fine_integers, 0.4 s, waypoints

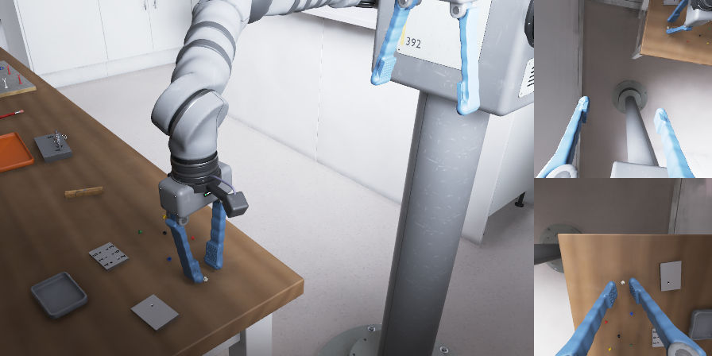R 646 15 28, 0 0 -100, 98 19 0, 24. L 380 168 293, 0 0 -100, 0 -100 0, 124. Camera 931 535 519, -53 -68 -50, -79 62 0
64617,1453,2822,19995,24227,-6,2400,38031,16805,29293,31401,27,-6,12400

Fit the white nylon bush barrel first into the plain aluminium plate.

64568,2054,1882,21451,22947,-2,1000,38031,16804,29292,31401,27,-6,12400
